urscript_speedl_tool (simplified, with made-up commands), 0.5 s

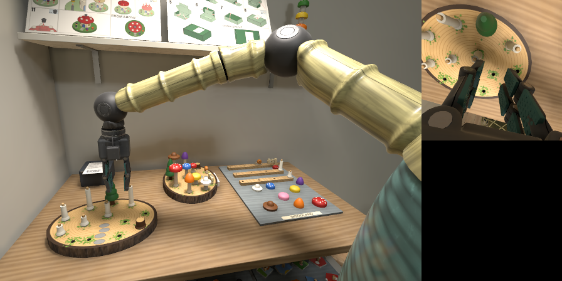R -273 330 610, -1 100 0, 96 0 28, 36. Base. Camera 480, 1 29 96, 100 -4 0

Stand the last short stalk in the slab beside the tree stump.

speedl(in_tool([0.044, 0.227, 0.003, 0.00, 0.01, -0.04]), a=5)
rq_move(173)
set_base([0.000, 0.000, 0.000])
